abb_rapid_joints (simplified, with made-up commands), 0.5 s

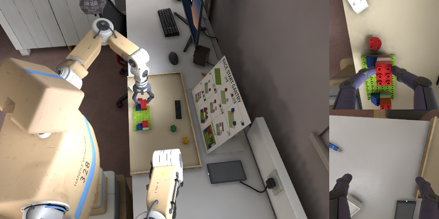R joints 105 12 -99 94 -83 12 82, 390 -124 153, 0 0 -100, 0 100 0, 126, tips 0 -74 146, 0 74 147. L joints 113 65 -128 115 -69 0 -43, 317 419 71, 0 0 -100, 100 -1 0, 24, tips 0 21 144, 0 -21 145. Torso joints 442. Base. Camera 333 -420 1110, 7 59 -80, 99 -12 -1
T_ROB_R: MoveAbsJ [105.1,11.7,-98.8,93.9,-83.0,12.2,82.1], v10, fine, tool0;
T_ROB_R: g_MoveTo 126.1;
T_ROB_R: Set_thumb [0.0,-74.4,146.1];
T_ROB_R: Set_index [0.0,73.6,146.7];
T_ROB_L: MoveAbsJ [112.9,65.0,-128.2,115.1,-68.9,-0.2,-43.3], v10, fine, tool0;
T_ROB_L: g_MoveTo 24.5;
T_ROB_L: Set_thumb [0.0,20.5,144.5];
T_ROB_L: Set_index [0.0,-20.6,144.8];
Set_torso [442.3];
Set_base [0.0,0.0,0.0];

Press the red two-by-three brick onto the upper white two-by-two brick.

T_ROB_R: MoveAbsJ [105.2,11.7,-98.8,94.1,-83.1,12.2,82.2], v10, fine, tool0;
T_ROB_L: MoveAbsJ [113.5,65.1,-127.8,115.3,-69.7,0.4,-43.0], v10, fine, tool0;
T_ROB_L: g_MoveTo 33.4;
T_ROB_L: Set_thumb [0.0,26.7,144.8];
T_ROB_L: Set_index [0.0,-25.8,145.2];
Set_base [0.1,0.0,0.0];
